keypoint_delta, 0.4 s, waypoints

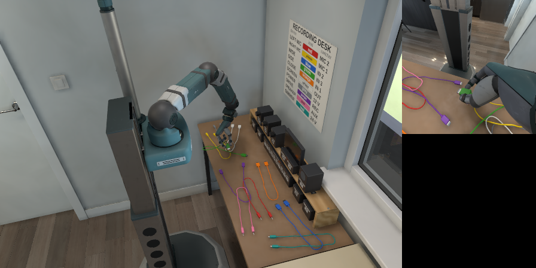R 53 1084 1314, 33 81 -49, -95 29 -16, 6, tips 16 33 124, 16 62 125, 6 45 62. Base. Camera 1219, -5 60 80, 100 9 0

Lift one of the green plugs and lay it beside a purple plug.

R518563448484501490494498496t503516495i502483494m500500500 B500500500
